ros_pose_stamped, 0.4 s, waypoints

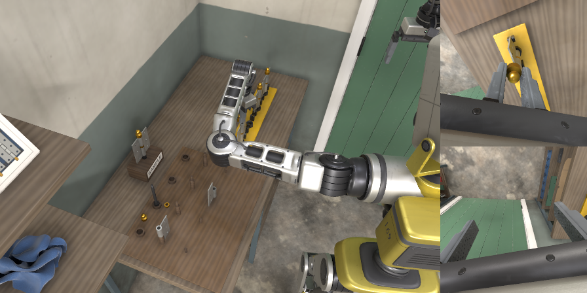R 403 -4 478, 0 0 -100, 0 100 0, 110. L 405 477 192, 0 0 -100, 76 66 -1, 21. Base. Camera -503 453 1082, 65 7 -76, 11 -99 0
right_pose: {position: {x: 0.4035, y: -0.0043, z: 0.4775}, orientation: {x: 0.000, y: 1.000, z: 0.000, w: 0.001}}
right_gripper: {position: 0.1100}
left_pose: {position: {x: 0.4051, y: 0.4769, z: 0.1915}, orientation: {x: -0.415, y: -0.910, z: 0.003, w: 0.001}}
left_gripper: {position: 0.0206}
base: {forward: 0.0000, left: 0.0000, turn_left: 0.000}

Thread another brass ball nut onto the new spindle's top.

right_pose: {position: {x: 0.4034, y: -0.0043, z: 0.4775}, orientation: {x: 0.000, y: 1.000, z: 0.000, w: 0.000}}
left_pose: {position: {x: 0.4310, y: 0.4664, z: 0.1716}, orientation: {x: -0.277, y: -0.961, z: -0.003, w: 0.001}}
left_gripper: {position: 0.0000}
